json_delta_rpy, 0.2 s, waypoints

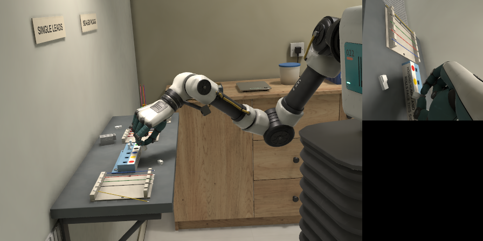R 562 -287 894, 48 -13 -87, 66 71 25, 0, tips 18 36 106, 19 55 108, 6 44 66, -10 42 59, -22 41 53. Base. Camera 599 781 1267, -14 -95 -28, -98 16 -7

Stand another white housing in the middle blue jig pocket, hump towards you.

{"arm": {"position": {"x": 19.7, "y": -0.2, "z": 9.4}, "rotation": {"roll": -15.5, "pitch": -10.3, "yaw": 16.0}, "thumb": {"thumb_x": 0.2, "thumb_y": 4.1, "thumb_z": -1.8}, "index": {"index_x": 0.4, "index_y": -3.4, "index_z": -1.9}, "middle": {"middle_x": 0.0, "middle_y": 0.9, "middle_z": -1.5}, "ring": {"ring_x": 0.0, "ring_y": 1.1, "ring_z": -2.0}, "little": {"little_x": 0.1, "little_y": 1.1, "little_z": -2.0}}, "base": {"forward": -0.1, "left": 0.2, "turn_left": 0.0}}
